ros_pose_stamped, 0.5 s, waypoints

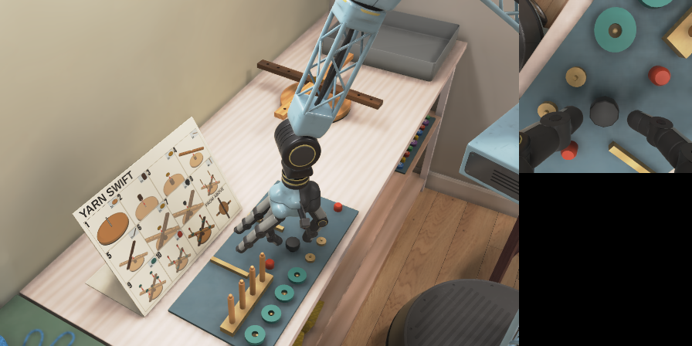R 414 474 53, 0 0 -100, 58 81 0, 47, tips 0 -36 176, 30 125 157, 0 34 178, -30 123 158. Base. Camera -171 1125 1006, 55 -52 -65, -69 -73 -1
pose: {position: {x: 0.4145, y: 0.4737, z: 0.0529}, orientation: {x: 0.304, y: 0.953, z: 0.000, w: 0.001}}
gripper: {position: 0.0471}
thumb: {thumb_x: 0.0000, thumb_y: -0.0364, thumb_z: 0.1760}
index: {index_x: 0.0303, index_y: 0.1248, index_z: 0.1566}
middle: {middle_x: 0.0000, middle_y: 0.0340, middle_z: 0.1779}
ring: {ring_x: -0.0303, ring_y: 0.1232, ring_z: 0.1584}
base: {forward: 0.0000, left: 0.0000, turn_left: 0.000}

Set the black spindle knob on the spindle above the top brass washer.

pose: {position: {x: 0.4146, y: 0.4741, z: 0.0363}, orientation: {x: 0.304, y: 0.953, z: 0.000, w: 0.001}}
gripper: {position: 0.0162}
thumb: {thumb_x: 0.0000, thumb_y: -0.0206, thumb_z: 0.1730}
index: {index_x: 0.0303, index_y: 0.1198, index_z: 0.1616}
middle: {middle_x: 0.0000, middle_y: 0.0141, middle_z: 0.1740}
ring: {ring_x: -0.0303, ring_y: 0.1222, ring_z: 0.1594}
